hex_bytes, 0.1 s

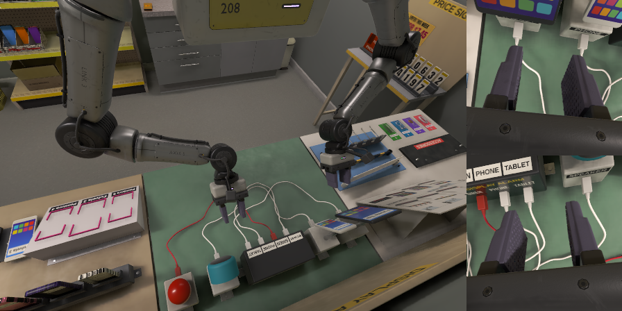R 50 599 223, 24 70 -67, -94 0 -33, 40. L 406 599 348, 23 72 -66, -94 0 -33, 40. Base. Camera 788, 7 81 59, 100 -8 0

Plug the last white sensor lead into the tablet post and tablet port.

done
